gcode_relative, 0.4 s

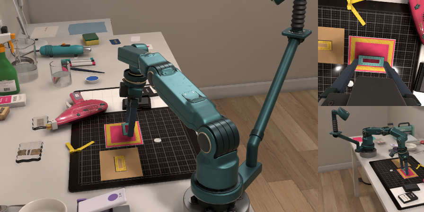R 394 -168 792, 12 12 -99, 70 -72 0, 74. Camera -383 700 1442, 54 -71 -45, -80 -59 -3

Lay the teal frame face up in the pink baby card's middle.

G91 G1 X8.2 Y7.7 Z-5.7 A-0.2 B-0.2 C0.0 S65.0
